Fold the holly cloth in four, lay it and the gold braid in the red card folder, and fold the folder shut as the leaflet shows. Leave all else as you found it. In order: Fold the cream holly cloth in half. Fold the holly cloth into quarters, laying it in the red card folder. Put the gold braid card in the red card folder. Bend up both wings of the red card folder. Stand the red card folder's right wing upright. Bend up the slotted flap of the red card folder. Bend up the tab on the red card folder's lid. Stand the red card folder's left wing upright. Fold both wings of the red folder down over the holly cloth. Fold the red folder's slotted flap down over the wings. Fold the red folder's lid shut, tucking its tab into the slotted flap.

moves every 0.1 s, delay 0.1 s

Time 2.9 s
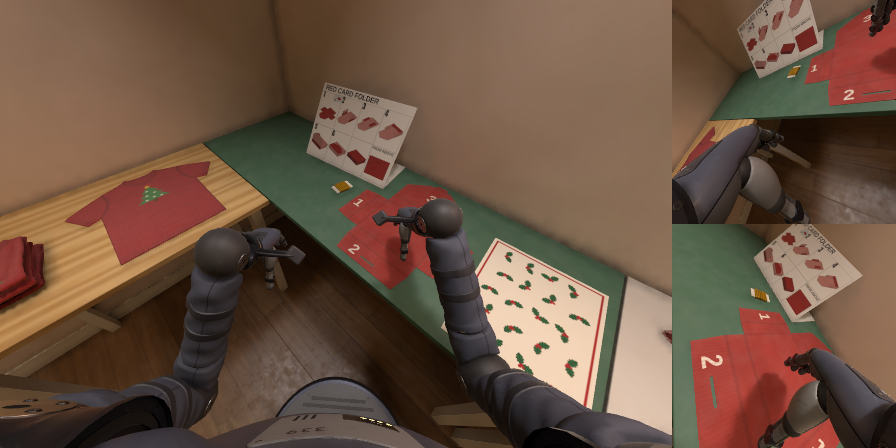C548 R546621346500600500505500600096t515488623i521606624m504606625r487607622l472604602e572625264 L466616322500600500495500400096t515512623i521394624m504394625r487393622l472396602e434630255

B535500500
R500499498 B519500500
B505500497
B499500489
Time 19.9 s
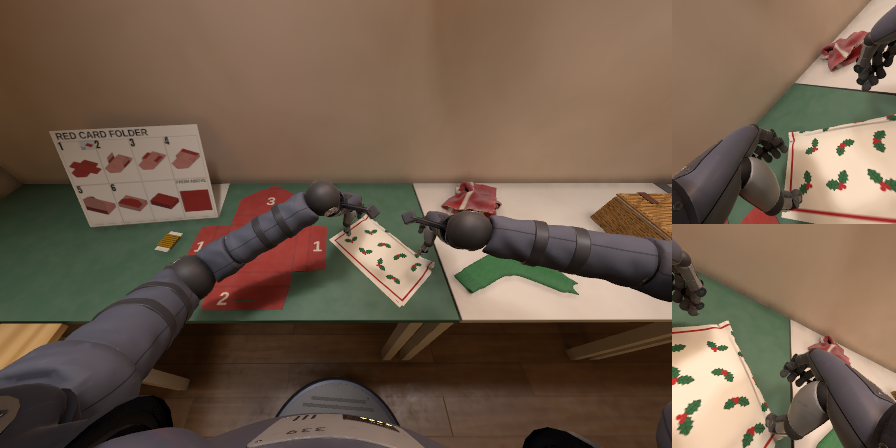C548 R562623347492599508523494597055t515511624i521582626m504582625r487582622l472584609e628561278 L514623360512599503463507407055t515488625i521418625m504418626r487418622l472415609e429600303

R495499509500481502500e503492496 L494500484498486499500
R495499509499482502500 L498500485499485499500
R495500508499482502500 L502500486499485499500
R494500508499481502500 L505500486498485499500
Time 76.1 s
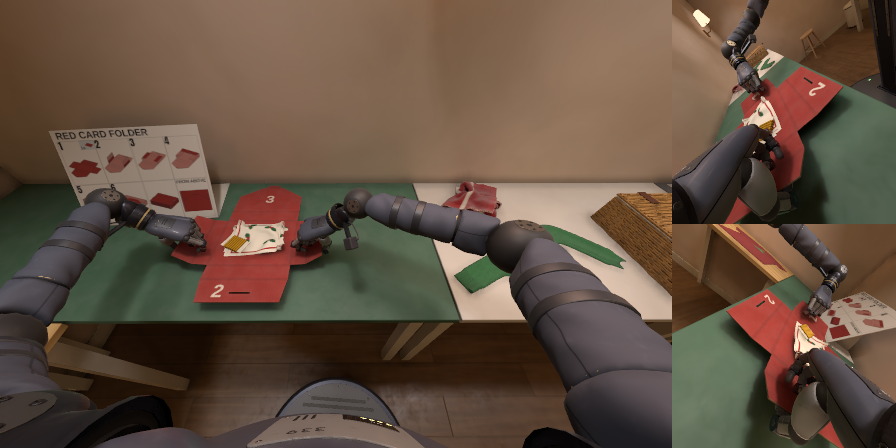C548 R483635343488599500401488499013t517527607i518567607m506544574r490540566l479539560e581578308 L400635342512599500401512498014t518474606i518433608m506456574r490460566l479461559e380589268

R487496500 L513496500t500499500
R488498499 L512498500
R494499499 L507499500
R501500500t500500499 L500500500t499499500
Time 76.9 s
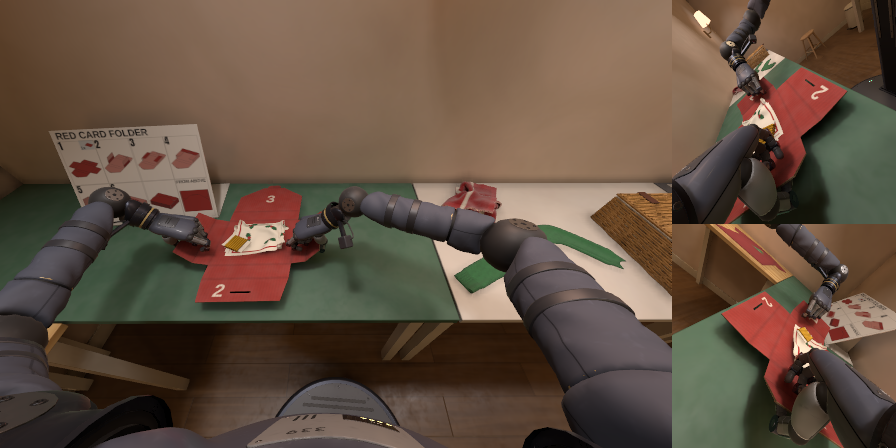C548 R481635343488599500401488499014t517526606i518567607m506544574r490540566l479539560e579578309 L401634342513599500401513498014t517473607i518433608m506456574r490460566l479461559e380589268

R507505500 L493505499
R503502500
hold
hold
R501503500 L499503500
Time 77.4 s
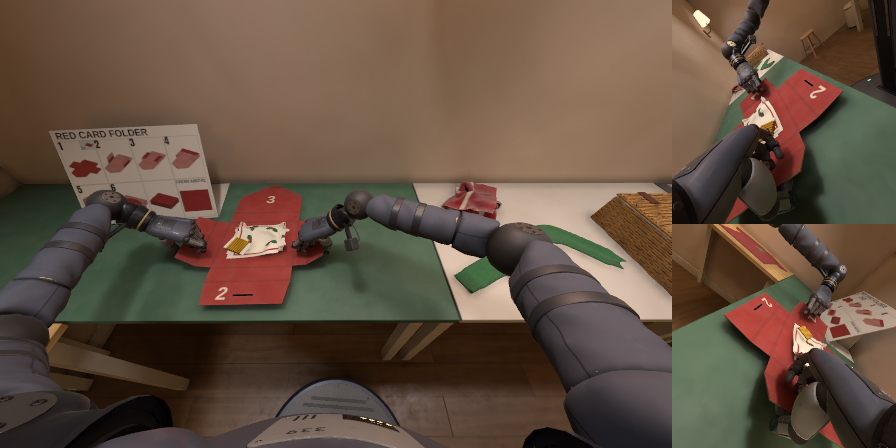C548 R484636343488599500401488499013t517527606i518567607m506544574r490540566l479539560e581580308 L399636342513599500401513498013t517473607i518433608m506456574r490460566l479461559e380589268

R502507500 L498507500
R505510500e502501499 L495510500
R508510500e504502498 L492510500
R511507500 L490508500
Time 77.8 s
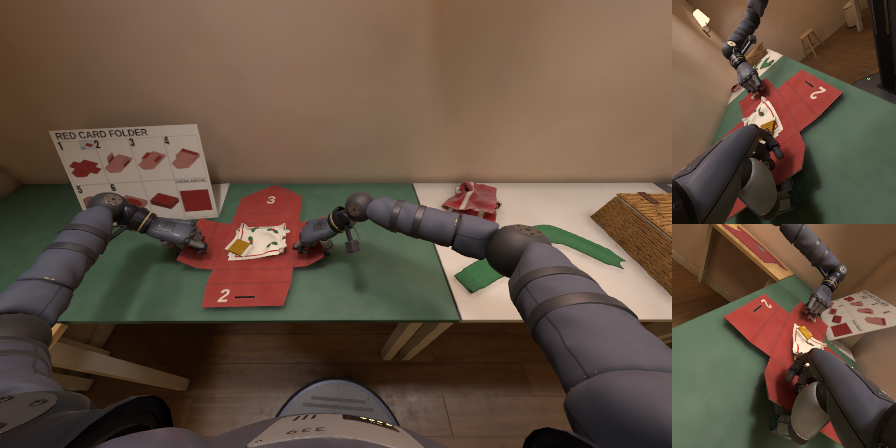C548 R485639343488599499401488499013t517527606i518567607m506544574r490540566l479539560e582580307 L398639342513599500401513498013t517473607i518433608m506456574r490460566l479461559e381590269

R513505499 L488504500
R512500500 L489500500
R509498500 L491498500
R505498500
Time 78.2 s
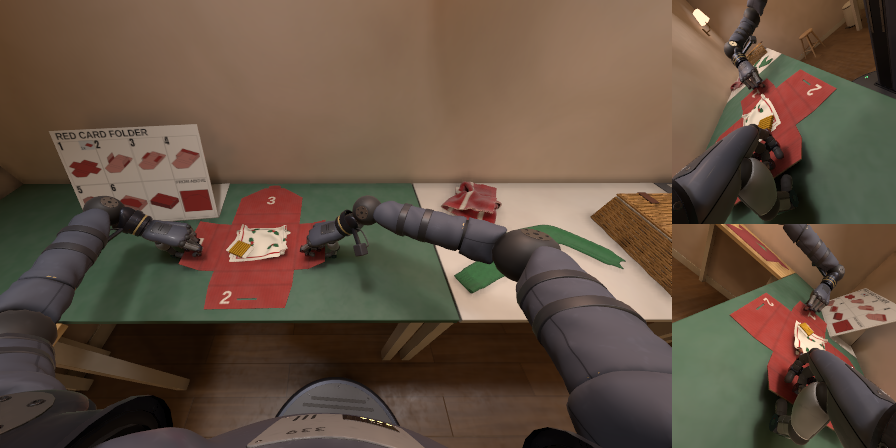C548 R489641343488599500401488499013t517527606i518567607m506544574r490540566l479539560e585581305 L393641342513599500401513498013t517473607i518433608m506456574r490460566l479461559e381590270

hold
hold
hold
R501498503500499500500 L502497500500499500500
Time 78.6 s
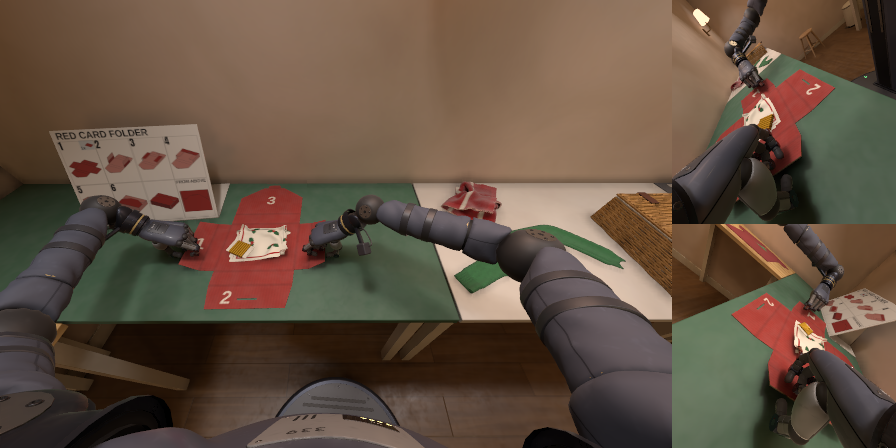C548 R491641343488599500401488499013t517527606i518567607m506544574r490540566l479539560e586581305 L392641342513599500401513498013t517473607i518433608m506456574r490460566l479461559e381589271

R502496505500498500500 L504496501
R500496504 L504496501500499500500
R498498502 L504498500
R497497501 L503497500
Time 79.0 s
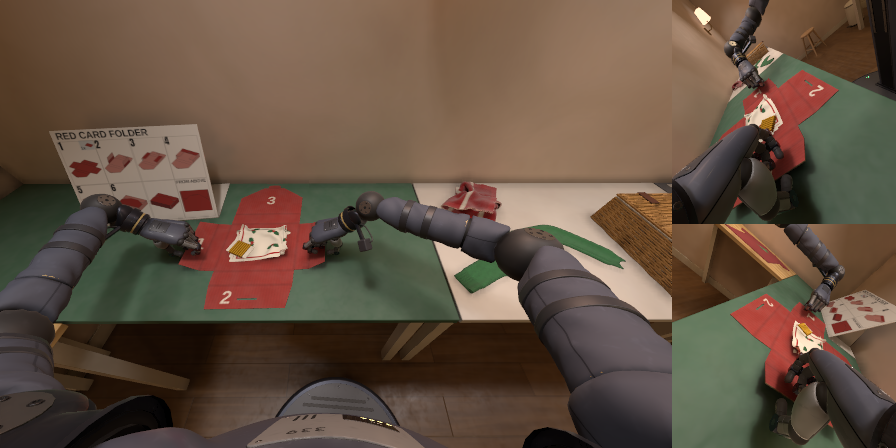C548 R491639345488599499401488497013t517527606i518567607m506544574r490540566l479539560e585581306 L393639342512599500401512497013t517473607i518433608m506456574r490460566l479461559e381589270

R497496500 L503496500
R496494500 L504494500
R495493499 L505493500
R493491499 L507492500e496495498
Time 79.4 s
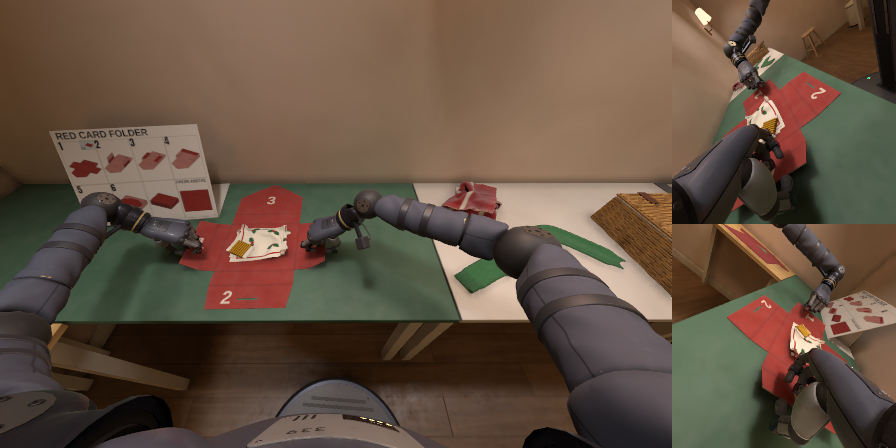C548 R489637345488599499401488497014t517527606i518567607m506544574r490540566l479539560e585580306 L395637342512599500401512497014t517473607i518433608m506456574r490460566l479461559e380589269

R492492499 L508492500
R491492500 L510492500
R490493500 L511493500
R488494500 L511494500t500499499
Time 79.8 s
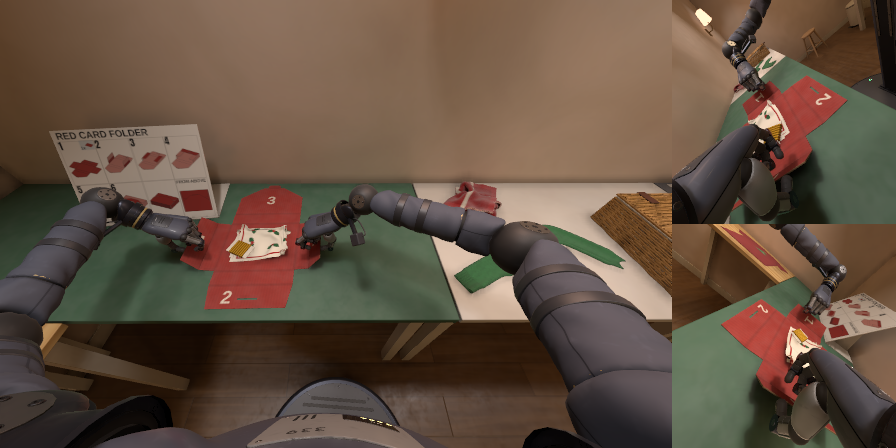C548 R486634345488599499401488497014t517527606i518567607m506544574r490540566l479539560e583579308 L398634342512599500401512497014t517474607i518433608m506456574r490460566l479461559e379587269

R488495499 L511494500
R488496499t500500501e491495504 L512496500
R489498500 L512498500
R488499500 L512499500
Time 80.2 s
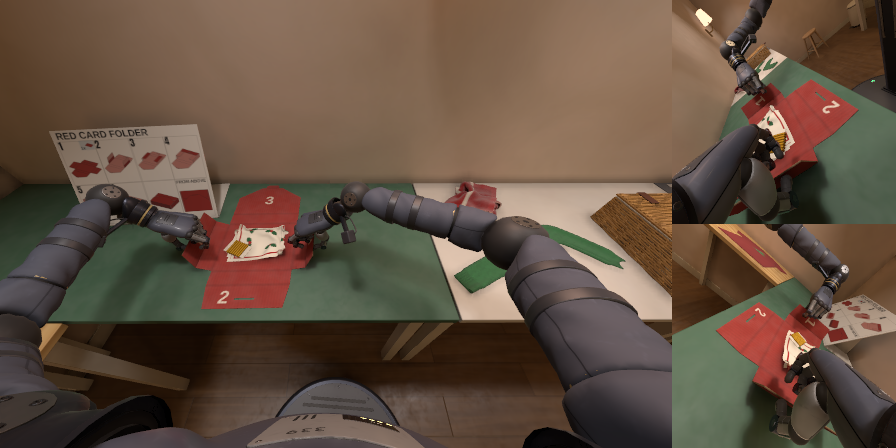C548 R481632344488599499401488497014t517526607i518567607m506544574r490540566l479539560e579577309 L403632342512599500401512497014t517473606i518433608m506456574r490460566l479461559e379588268

R490500500 L510500500
R498502500 L503502500
R507504500t500502499 L494505500
R512506500 L489506500
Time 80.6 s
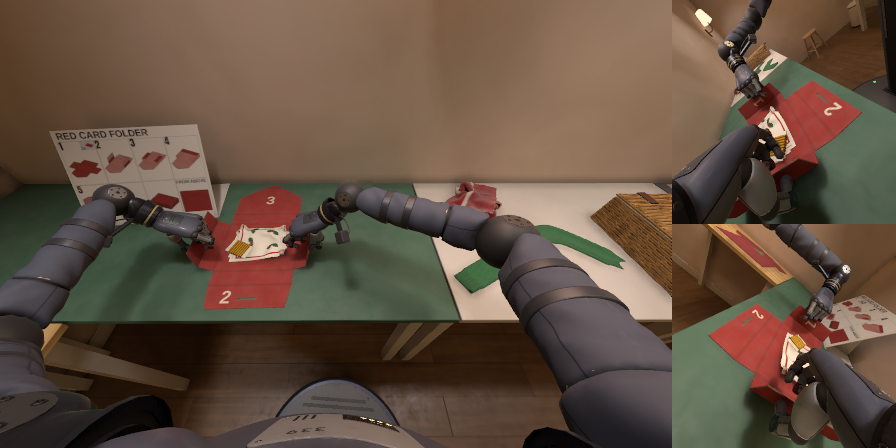C548 R479633344488599499401488497015t517526607i518567607m506544574r490540566l479539560e576577310 L405633342512599500401512497014t517473606i518433608m506456574r490460566l479461559e379588268

R512507500 L488507500t501500501
R511507500 L489507500
R509507500 L491507500
R506504500 L495504500t500499500
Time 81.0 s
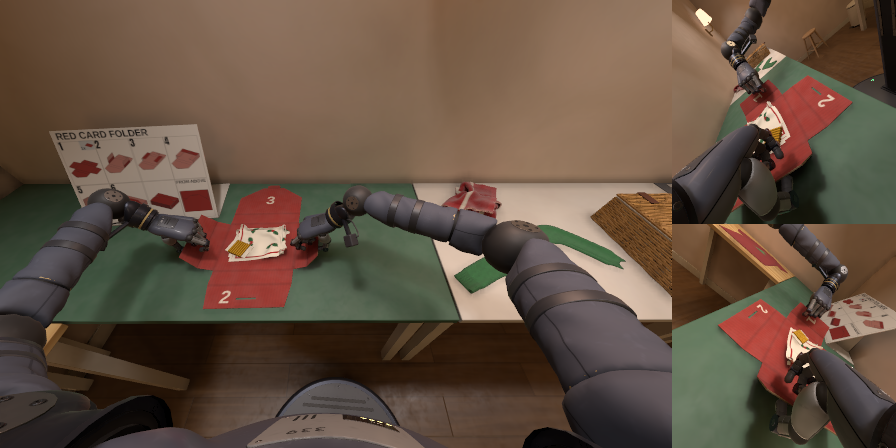C548 R483635344488599499401488497013t517527607i518567607m506544574r490540566l479539560e580579308 L400636342513599500401513497014t518474607i518433608m506456574r490460566l479461559e380589268

hold
hold
R500500500
R500500499 L500500498
R502500496 L501500494t499500499
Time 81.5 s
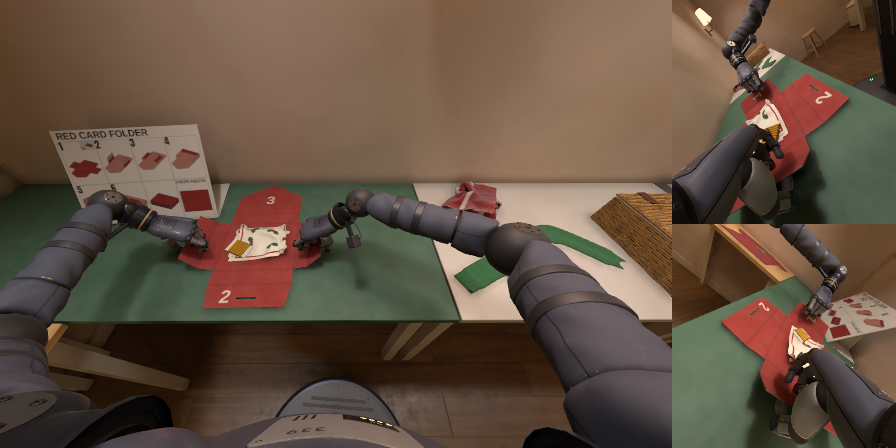C548 R485636345488599499401488497013t517527606i518567607m506544574r490540566l479539560e581580308 L399636342513599500401513497013t518473607i518433608m506456574r490460566l479461559e380589268

R503500493500499500500 L503500489500499500500
R505500489500498500500 L505499483500498500500
R506500486500498500500 L506499480500497500500
R506500485500498500500t500500499e510497498 L506500478500497500500
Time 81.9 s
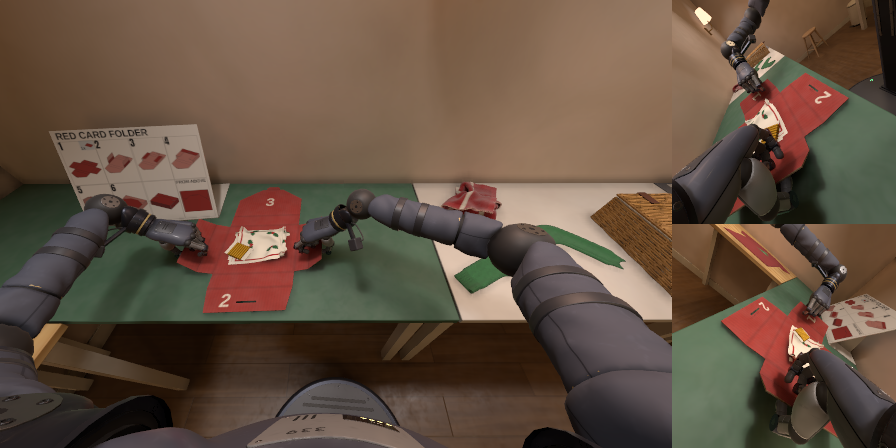C548 R486636342488599499401488496013t517527606i518567607m506544574r490540566l479539560e583580307 L401636338512599500401512496014t517473606i518433608m506456574r490460566l479461559e377588263

R506500485500497500500t500499500 L506500478500497500500
R506499486500497500500 L506499478500498500500
R506499485500497500500 L507499478500498500500
R506500485 L507500478500497500500
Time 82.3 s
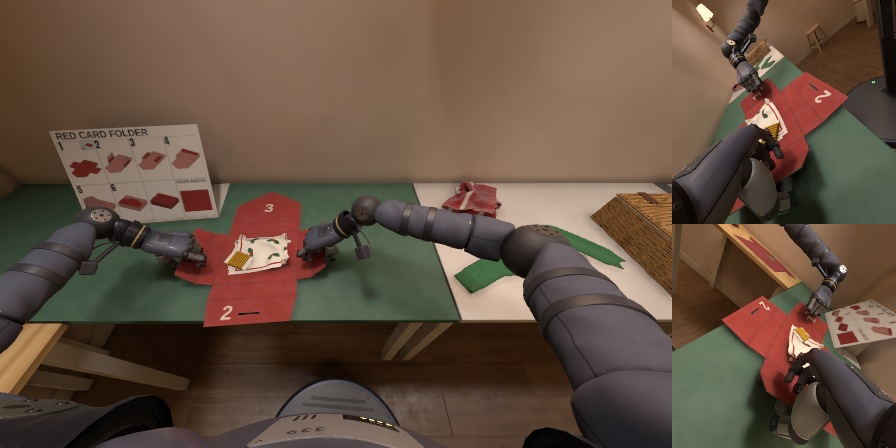C548 R488636336488599499401488492014t517527606i518567607m506544574r490540566l479539560e588579306 L403636329512599501401512492014t517473606i518433608m506456574r490460566l479461559e373584252

R506500486500498500500t500501500 L507500478
R505500488500498500500 L505500482500498500500t501500501e492482484
R504500491500498500500 L504500486e494484489
R502500495 Le497491494
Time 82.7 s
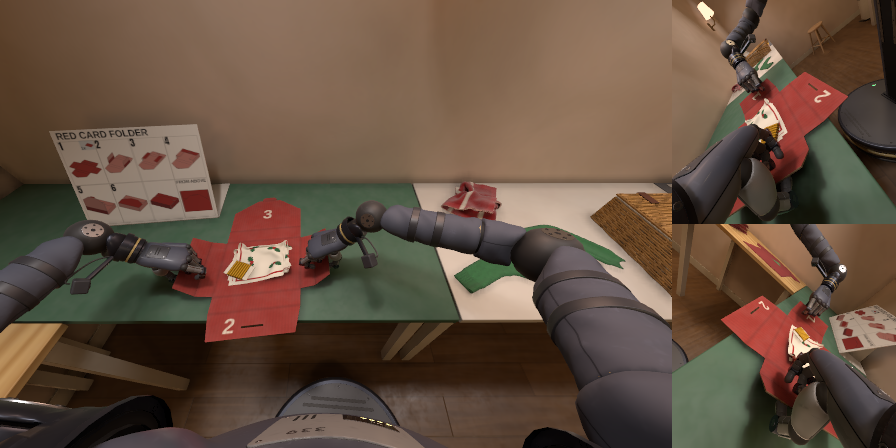C548 R491636330488599499401488489014t517526607i518567607m506544574r490540566l479539560e591579304 L406636320512599502401512488014t517473606i518433608m506456574r490460566l479461559e369577244

L501500498
Lt500500499
Lt499499499
R500500499500500499500
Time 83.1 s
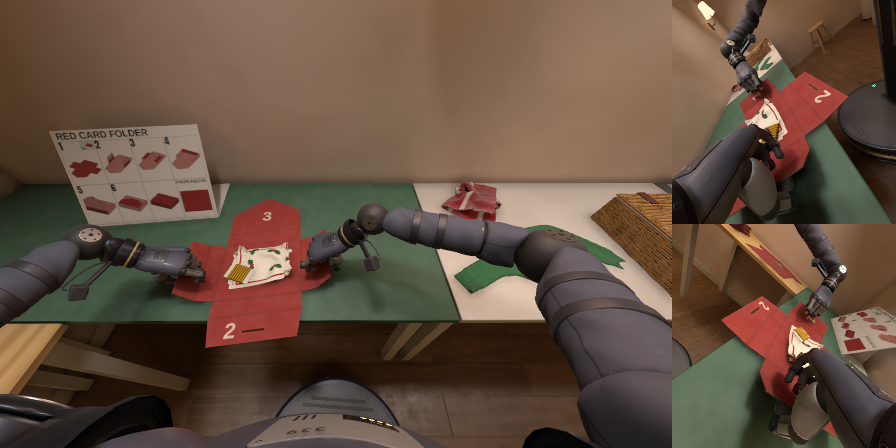C548 R491636329488599499402488488014t517527607i518567607m506544574r490540566l479539560e592579304 L407636318512599502401512488014t518474607i518433608m506456574r490460566l479461559e368574242

R500502500500500493500 L499502500499500506500
R500505501501500487500 L497504500498499513500
R500506502502500483500 L497506500498500517500
R501507501502500481500e476480515 L498507500498500518500
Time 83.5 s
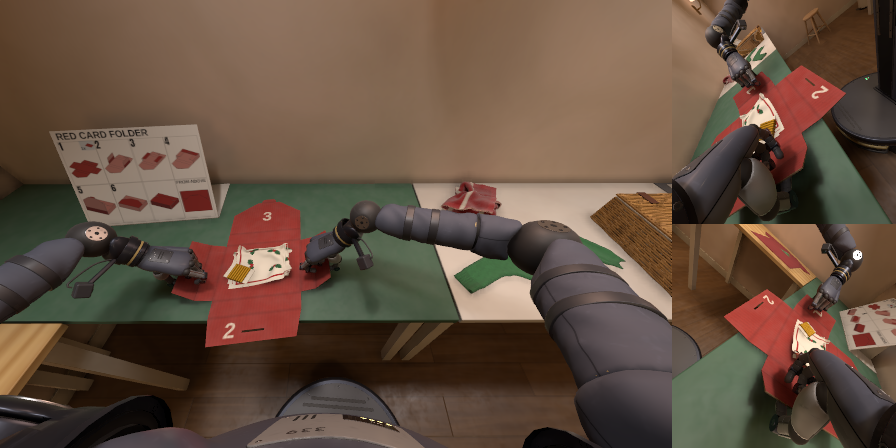C548 R492638329500600500401500488013t517527607i518567607m506544574r490540566l479539560e589576306 L405638318499600499401499487013t517473606i518433608m506456574r490460566l479461559e367572243

R501507500502500481500e474480514 L499507500498500518500
R501506500503499482500 L499506500498500518500
R500505500503500482500 L500506500498500518500
R500504500502500482500 L501505500498500518500
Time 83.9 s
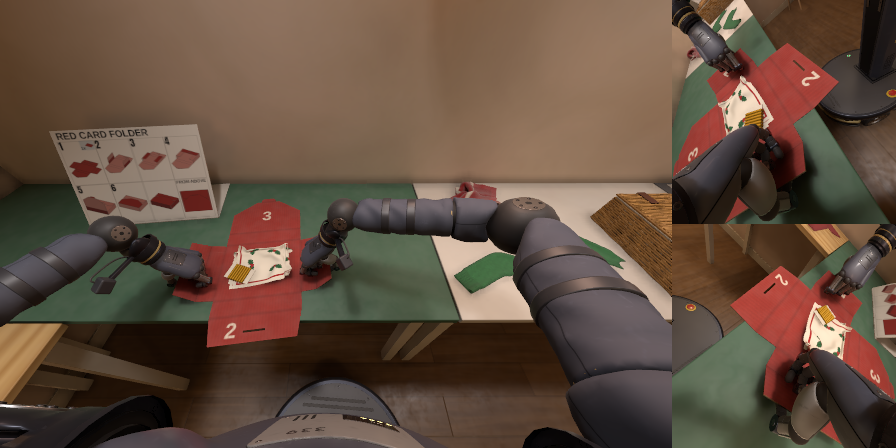C548 R493641329527596504405527488014t517527607i517568607m506544574r490540566l479539560e578569312 L404641318473596496404473488014t517473606i518432608m506456574r490460566l479461559e368572247

R498503500501500485500t500506498i500495499m500500499r500500498l500500499 L503503500499500515500t501495498i501505498m500500499r500500499
R496501500501500489500t501512495i502489497m500500497r500500497l501500497 L504500500499500511500t501489496i501510496m500500497r500500497l500500498
R495501500501500493500t502518491i503484493r500500497 L506500501499500507500t502483493i502515493l500500497
R494501499t502518491i503484493m500500497r500500497l501501497 L507501501499500504500t502482492i503516493m500500497r500500497
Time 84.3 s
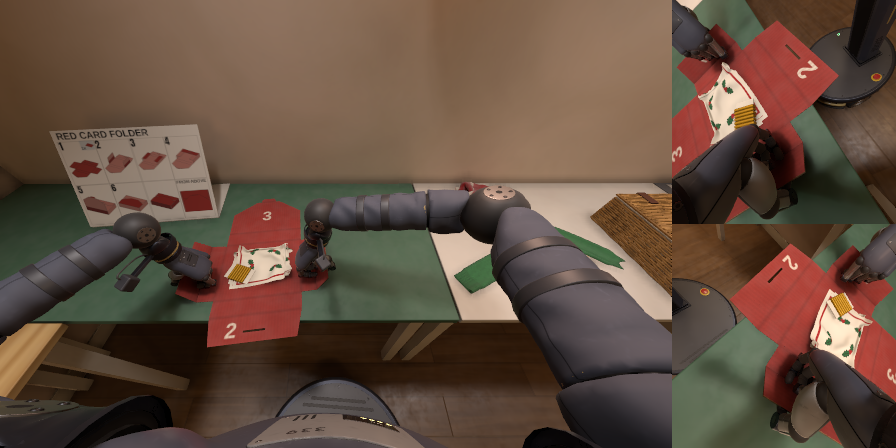C548 R492641329545589505412545489007t518532605i518564605m506544572r490540564l479539558e566565314 L405641318455589494412455488007t517468605i518437605m506456572r490460565l479461558e370577251

R494502499t502515493i502488496m500500497r500500497l501500497 L507502501i502512496m500500497r500500497l501499497
R493502499i501492500m500500497r500500497l500500498 L507501500t501487494i501509499m500500497r500500497
R493501498t501512494i501492499m500500497r500500497l500500498 L507501500i500508500m500500497r500500497l501499498
R493501499t501510495i501492499m500500497r500500497l500500498 L507501500500500499500t501490495i501507500m500500497r500500497l500500498
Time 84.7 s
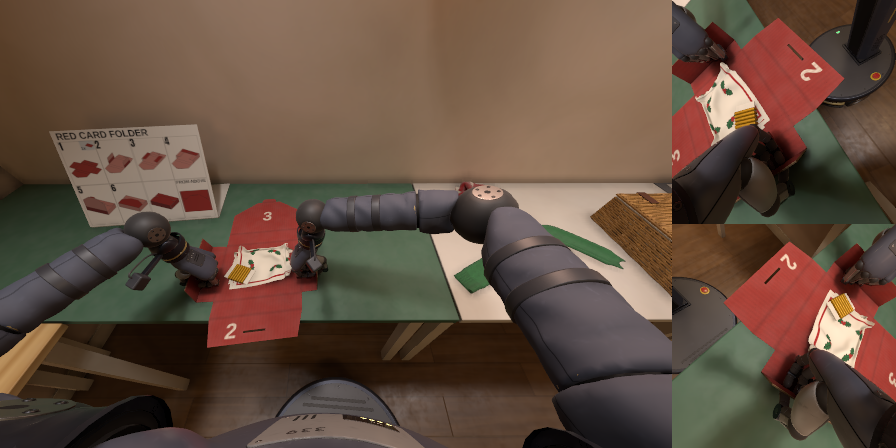C548 R489641329547588505412547489000t518539603i520556603m506544569r490540561l479539555e562565315 L408641318453588494413453489000t518461604i519444603m506456569r490460561l479460555e371581253

R495501499500500501500t500508496i500494499m500500497r500501497l500501498 L506501501t501493496i501504500m500500497l500500498
Rt500505498i499498501m500500497l500501498 Lt501496498i500500501m500500497r500499497l500500498
Rt500503498i499502501m500500497r500501498l500501498 Lt500497498i499497501m500500497l500499498
Rt500502499i499503501m500501498r500501498 Lt500498499i499495502m500499498r499499498
